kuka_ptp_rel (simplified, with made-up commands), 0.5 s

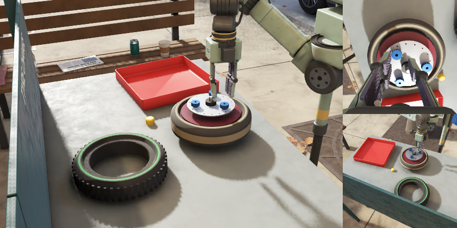R joints 64 121 -65 112 -52 98 154, 600 29 1042, 1 0 -100, 100 -10 1, 33. Torso joints 599. Camera 1036 962 1547, -25 -83 -49, -95 31 -4

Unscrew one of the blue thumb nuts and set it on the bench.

PTP_REL {A1 -0.44, A2 -2.96, A3 -1.25, A4 4.07, A5 -2.53, A6 -1.94, A7 6.60}
